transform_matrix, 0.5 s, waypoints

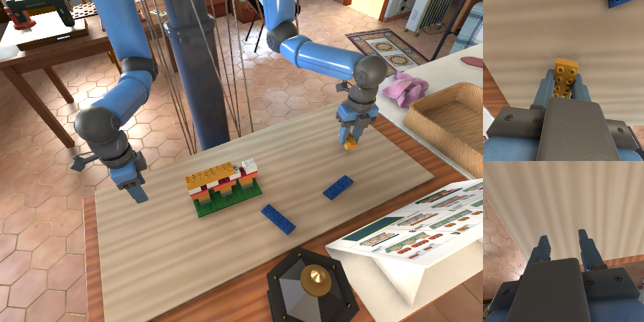R 380 -330 896, 0 0 -100, 100 -4 0, 48. L 456 290 857, 0 0 -100, -28 -96 0, 30. Base. Camera 857 -210 1432, -62 22 -75, 41 91 -7
right matrix: 0.044 0.999 -0.002 0.380 0.999 -0.044 0.001 -0.330 0.001 -0.002 -1.000 0.896; gripper: 0.048
left matrix: 0.959 -0.282 0.003 0.456 -0.282 -0.959 0.001 0.290 0.003 -0.002 -1.000 0.857; gripper: 0.030
base: 0.000 0.000 0.000

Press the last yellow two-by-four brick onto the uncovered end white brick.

left matrix: 0.674 -0.739 0.003 0.449 -0.739 -0.674 -0.004 0.150 0.005 0.000 -1.000 0.906; gripper: 0.000
